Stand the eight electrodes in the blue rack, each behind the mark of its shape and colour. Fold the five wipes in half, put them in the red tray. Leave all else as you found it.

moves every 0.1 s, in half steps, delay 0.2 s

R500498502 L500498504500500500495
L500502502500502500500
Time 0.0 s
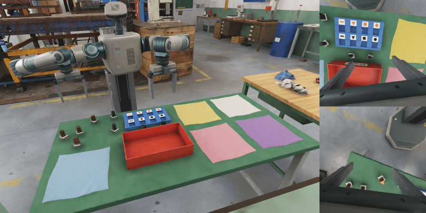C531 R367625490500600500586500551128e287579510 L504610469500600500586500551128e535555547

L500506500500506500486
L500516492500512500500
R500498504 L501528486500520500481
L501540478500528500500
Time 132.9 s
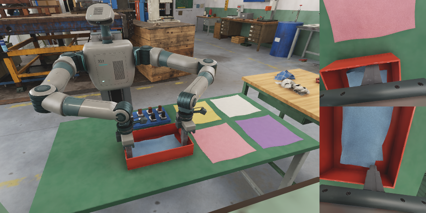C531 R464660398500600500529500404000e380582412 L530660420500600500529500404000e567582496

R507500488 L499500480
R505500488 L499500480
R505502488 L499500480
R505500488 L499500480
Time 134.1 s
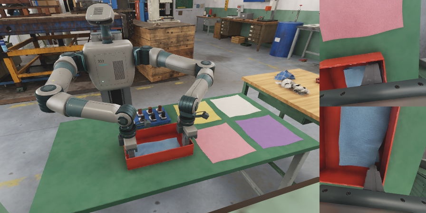C531 R468660392500600500529500404000e386583413 L530660411500600500529500404000e562583489

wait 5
R500500500 L496500500
hold
R502502500 L494502498
R504502500 L492500498
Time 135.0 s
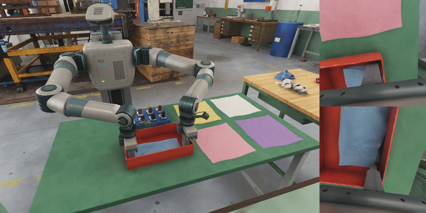C531 R468660392500600500529500404000e386583413 L530660410500600500529500404000e562583489

R506502502 L490500497
R506500502 L490502497
R508500502 L490502497
R506502502 L490502497
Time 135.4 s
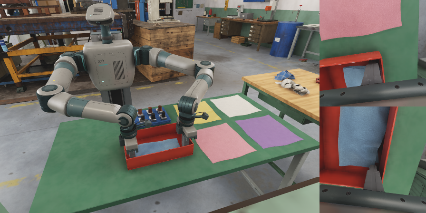C531 R469660391500600500529500404000e387583413 L530660410500600500529500404000e561583488

R506502502 L490500499
L492500498
hold
hold
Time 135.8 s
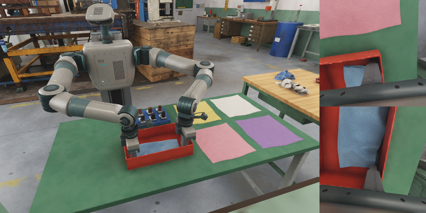C531 R471660391500600500529500404000e388583413 L529660409500600500529500404000e561583487

hold
R498496500 L496496502
R498488502 L496490502
R498476502 L496476502
R498460504 L496462504
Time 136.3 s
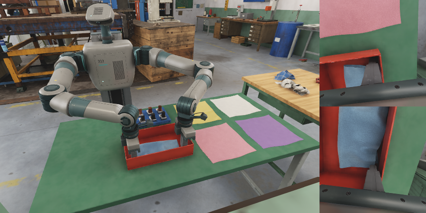C531 R471660391500600500529500404000e389583413 L528660409500600500529500404000e560583487

R498442508 L496444506
R503426514500500500511 L497430510500500498510
R513418523 L499418516
R524414533500500500512 L497414524500500500520
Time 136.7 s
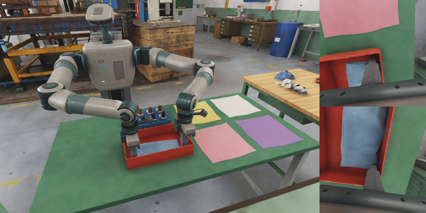C531 R471654392500600500529500404000e388580413 L528654409500600500529500404000e561581487

R532414540 L500410530500500500500e511456515
R534414542500500500507 L498412534500500500508e513458519
R532420542 L498414532e511460517
R528430538500500500503 L498424530e509466516
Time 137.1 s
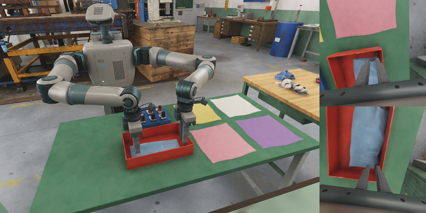C531 R475640396500600500529500404027e390573414 L528641412500600500529500404028e563575490

R522444529 L497440522
R515462521 L497458516
R507476512 L499478510
L498488506500500500503
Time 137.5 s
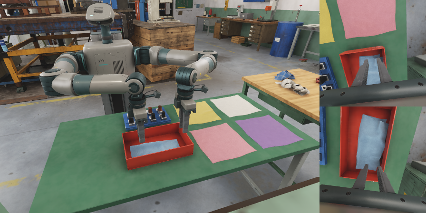C531 R480630402500600500529500404030e395566415 L528630417500600499529499404028e565569493

hold
R498498502
hold
hold
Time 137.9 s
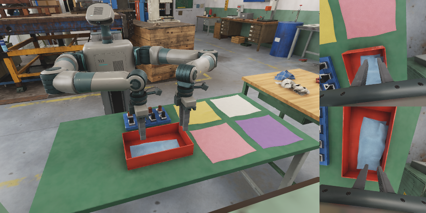C531 R480628403500600500529500404030e396564416 L528628417500600499529499404031e565568494

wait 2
B500502500
B499510500
B497521500
B495533499
L506500506 B494543500
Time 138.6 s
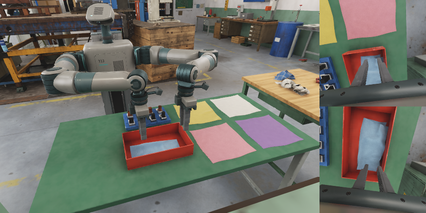C531 R482628403500600500529500404030e397564416 L529628418500600500529500404031e567568495

B493552500
B492559500
B491564499
B491567500
